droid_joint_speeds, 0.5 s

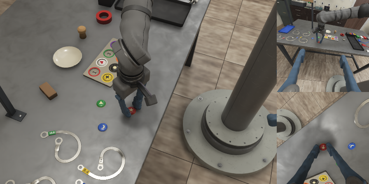R joints 68 16 -87 59 100 -91 -22, 626 -107 15, 1 0 -100, 100 6 1, 26. L joints 35 83 -59 131 116 -21 140, 430 184 232, 41 -79 -46, -88 -47 1, 124. Camera 920 270 776, -37 -44 -82, -77 63 1

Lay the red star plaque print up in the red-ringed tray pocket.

[-0.01, 0.31, -0.16, 0.75, -0.08, 0.00, 0.55, 0.79, 0.00, 0.00, 0.00, 0.00, 0.00, 0.00, 0.00, 0.00]
